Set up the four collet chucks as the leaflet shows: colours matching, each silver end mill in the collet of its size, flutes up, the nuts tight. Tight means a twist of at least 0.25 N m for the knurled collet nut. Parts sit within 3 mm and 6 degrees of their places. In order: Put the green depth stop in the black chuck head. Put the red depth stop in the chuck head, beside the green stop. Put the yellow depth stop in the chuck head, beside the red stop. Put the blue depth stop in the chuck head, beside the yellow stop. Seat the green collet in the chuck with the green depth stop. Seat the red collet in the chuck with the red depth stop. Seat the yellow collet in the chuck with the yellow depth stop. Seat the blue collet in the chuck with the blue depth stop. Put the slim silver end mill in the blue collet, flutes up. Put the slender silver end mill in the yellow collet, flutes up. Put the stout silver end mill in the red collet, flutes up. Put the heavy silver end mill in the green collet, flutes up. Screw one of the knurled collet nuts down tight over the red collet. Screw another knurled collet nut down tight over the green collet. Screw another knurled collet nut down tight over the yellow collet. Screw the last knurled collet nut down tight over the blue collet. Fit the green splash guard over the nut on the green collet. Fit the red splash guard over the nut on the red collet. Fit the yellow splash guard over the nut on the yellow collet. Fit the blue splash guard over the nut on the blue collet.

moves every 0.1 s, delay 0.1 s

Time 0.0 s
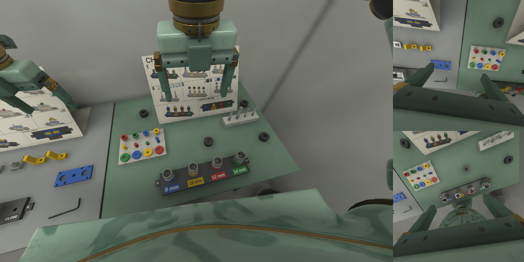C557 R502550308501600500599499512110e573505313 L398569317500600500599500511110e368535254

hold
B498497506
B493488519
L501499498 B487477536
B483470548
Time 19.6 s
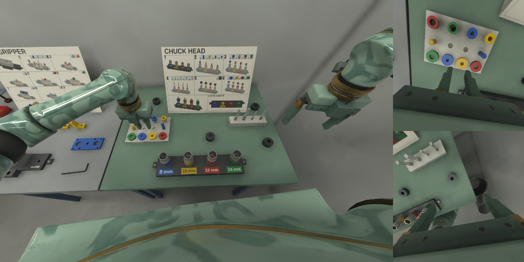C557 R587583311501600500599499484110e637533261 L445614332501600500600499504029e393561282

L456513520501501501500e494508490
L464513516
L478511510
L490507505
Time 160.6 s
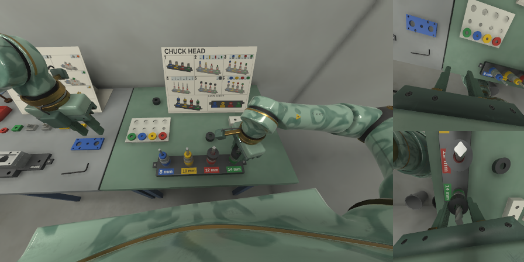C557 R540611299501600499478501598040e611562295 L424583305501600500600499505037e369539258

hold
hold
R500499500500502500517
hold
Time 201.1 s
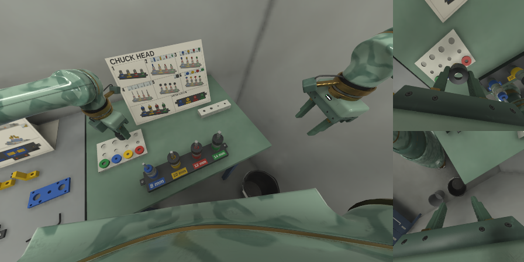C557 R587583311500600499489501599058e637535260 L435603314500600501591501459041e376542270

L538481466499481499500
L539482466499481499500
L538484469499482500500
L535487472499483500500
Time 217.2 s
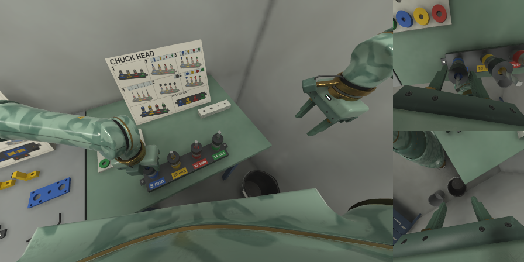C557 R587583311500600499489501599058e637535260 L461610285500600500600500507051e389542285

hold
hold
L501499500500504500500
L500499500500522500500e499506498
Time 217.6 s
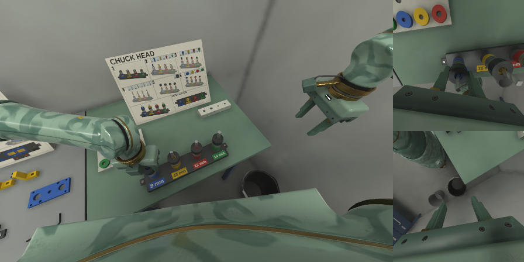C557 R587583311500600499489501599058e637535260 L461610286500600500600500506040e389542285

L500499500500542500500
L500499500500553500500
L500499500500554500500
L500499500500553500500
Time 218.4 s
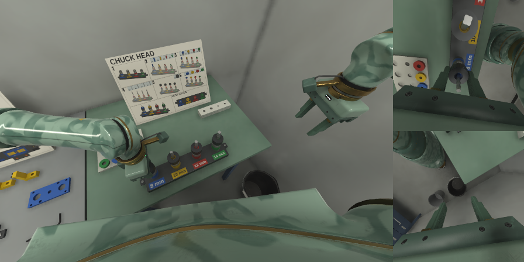C557 R587583311500600499489501599058e637535260 L461610285500600500521500402040e389548283

L500499500500554500500
L500499500500554500500
L500499500500554500500e499509497
L500499500500554500500
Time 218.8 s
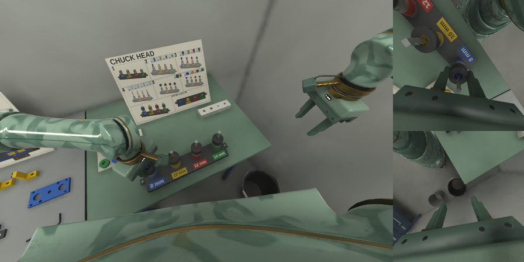C557 R587583311500600499489501599058e637535260 L461610286500600500444500417040e388551282

L500499500500554500500
L500499500500554500500
L500499500500554500500
L500499500500554500500e500510496
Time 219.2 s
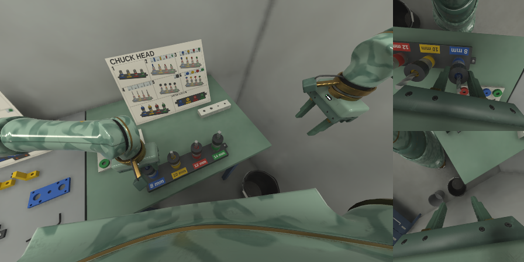C557 R587583311500600499489501599058e637535260 L461610285500600500401500484040e388554281

L500499500500554500500
L500499500500554500500
L500499500500554500500
L500499500500554500500
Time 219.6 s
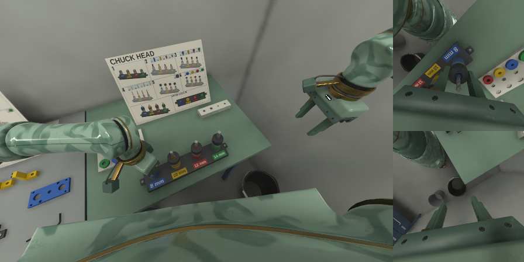C557 R587583311500600499489501599058e637535260 L461610286500600500420500559040e388558280

L500499500500554500500e501511496
L500499500500554500500
L500498500500554500500
L501498500500554500500
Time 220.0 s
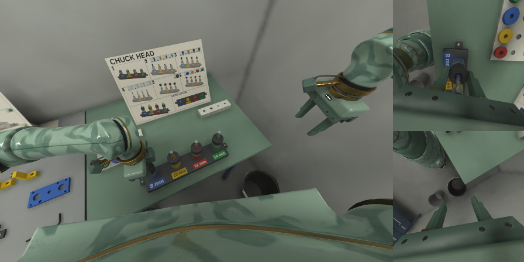C557 R587583311500600499489501599058e637535260 L461610285500600500487500599040e389562278

L501498499500551500500
L500498499500532500500e501508497
L500498499500512500500
hold
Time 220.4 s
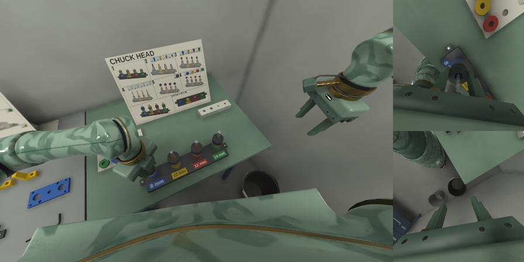C557 R587583311500600499489501599058e637535260 L461610285500600500544500590040e389566276

hold
L500498499500500500511
hold
hold
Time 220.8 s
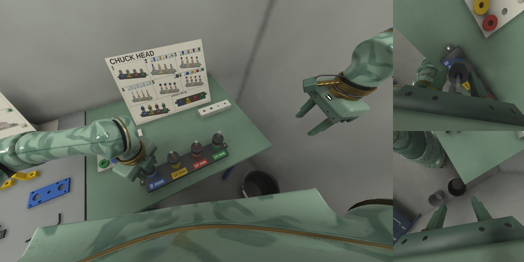C557 R587583311500600499489501599058e637535260 L461610285500600500545500589051e390566276

L500500500
L500500500500496500500
L500500500500478500500
L500500500500458500500
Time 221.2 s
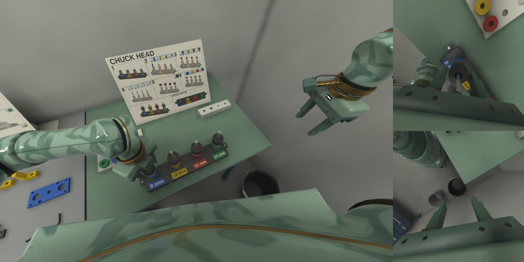C557 R587583311500600499489501599058e637535260 L461610285500600500539500592051e390566277

L500500500500449500500
L500499500500448500500
L500499499500447500500
L500500499500447500500e499494501
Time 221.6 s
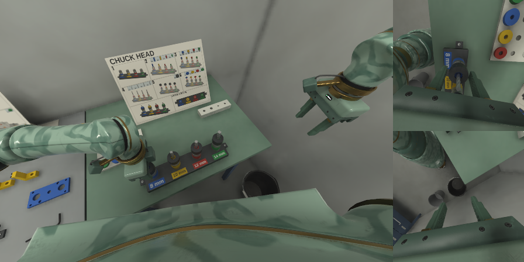C557 R587583311500600499489501599058e637535260 L461610285500600500466500594051e389561279

L500500500500448500500
L500499500500448500500
L500499500500448500500
L500500499500448500500
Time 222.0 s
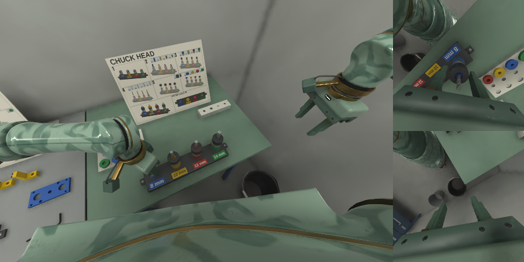C557 R587583311500600499489501599058e637535260 L461610286500600500409500542051e389558280

L500500500500448500500
L500499500500448500500
L500499499500448500500e499495502
L500499499500448500500
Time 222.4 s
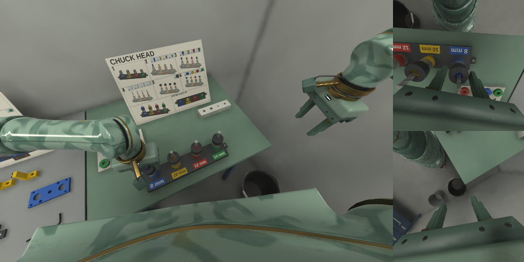C557 R587583311500600499489501599058e637535260 L461610286500600500406500466051e388554281

L500500499500447500500
L500500500500448500500
L500500500500448500500
L500499500500448500500
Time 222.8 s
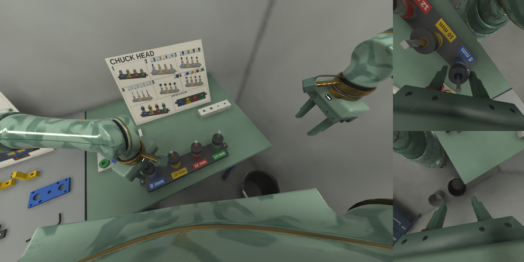C557 R587583311500600499489501599058e637535260 L461610285501600500458500409051e388551282

L500499500500448500500e500495502
L500499500500448500500
L500500499500448500500
L500500500500447500500
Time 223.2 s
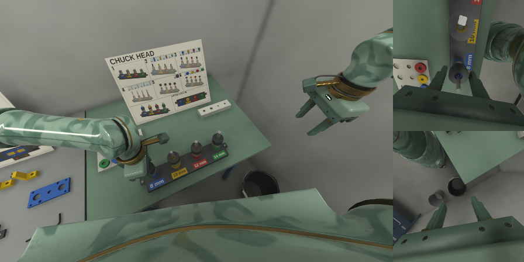C557 R587583311500600499489501599058e637535260 L461610285500600500534500406051e389548283

L500499500500447499500
L500499500500451499500
L500500499499469500500
L500501499
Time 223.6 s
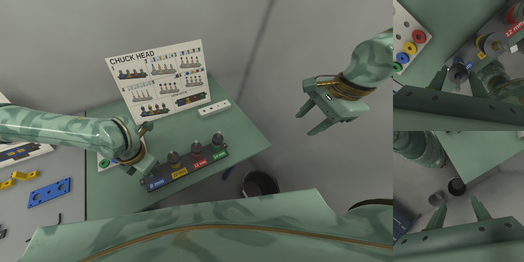C557 R587583311500600499489501599058e637535260 L461610286501600501588500453051e389544284

L500501500500499500500
L500500500
hold
L500499499500500500480
hold
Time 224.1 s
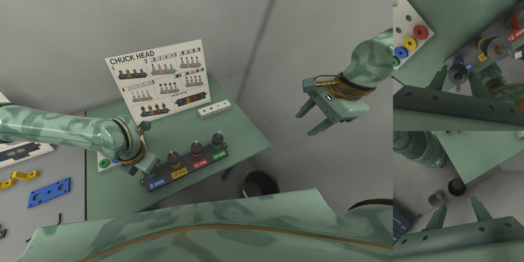C557 R587583311500600499489501599058e637535260 L461610285500600500590500456051e389544284

hold
L500500500
hold
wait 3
L500500500500504500500
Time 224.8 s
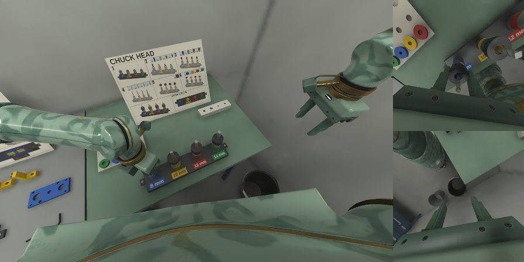C557 R587583311500600499489501599058e637535260 L461610285500600500590500456040e389544285

L500500500500523500500e499506498
L500500499500544500500
L500500499500554500500
L500499500500555500500
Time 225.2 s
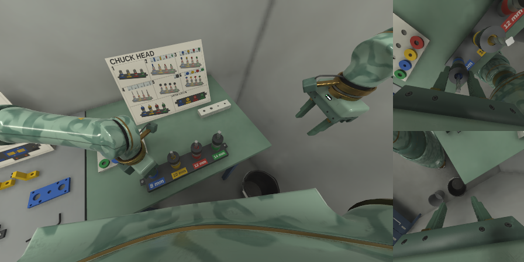C557 R587583311500600499489501599058e637535260 L461610285500600500570500428040e389546284

L500499500500556500500
L500499500500556500500e499510496
L500499500500555500500
L500499500500556500500
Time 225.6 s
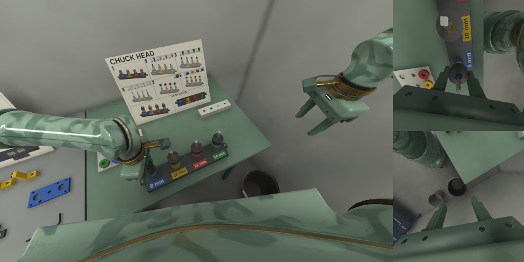C557 R587583311500600499489501599058e637535260 L461610285500600500494500400040e389549283

L500499500500556500500
L500499500500555500500
L500499500500556500500
L500499500500555500500e500510497
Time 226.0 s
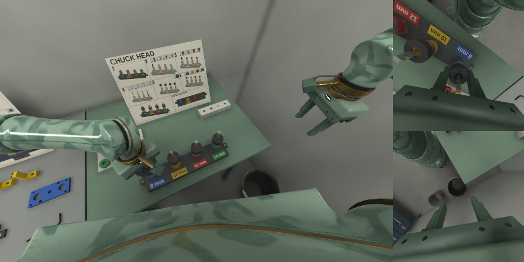C557 R587583311500600499489501599058e637535260 L461611285500600500422500437040e388552282

L500499500500556500500
L500499500500556500500
L500499500500555500500
L500499500500556500500
